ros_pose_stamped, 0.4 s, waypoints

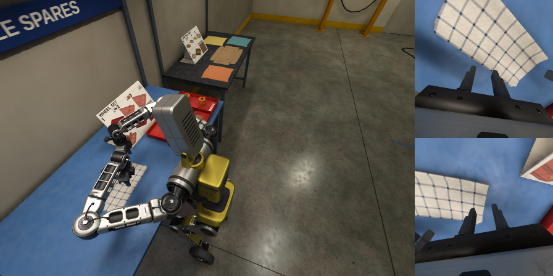R 474 1 89, -3 -1 -100, 44 -90 0, 35. L 367 141 91, 10 1 -99, 49 -87 4, 36. Base. Camera -219 475 1005, 25 -63 -74, -93 -37 0
right_pose: {position: {x: 0.4744, y: 0.0014, z: 0.0892}, orientation: {x: 0.974, y: 0.226, z: -0.018, w: 0.002}}
right_gripper: {position: 0.0351}
left_pose: {position: {x: 0.3673, y: 0.1414, z: 0.0909}, orientation: {x: 0.966, y: 0.253, z: 0.051, w: 0.008}}
left_gripper: {position: 0.0359}
base: {forward: 0.0000, left: 0.0000, turn_left: 0.000}

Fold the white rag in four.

right_pose: {position: {x: 0.5110, y: 0.0027, z: 0.0615}, orientation: {x: 0.994, y: 0.014, z: -0.107, w: -0.015}}
left_pose: {position: {x: 0.3814, y: 0.0126, z: 0.0651}, orientation: {x: 1.000, y: 0.015, z: 0.001, w: -0.023}}
base: {forward: -0.0002, left: 0.0000, turn_left: 0.000}
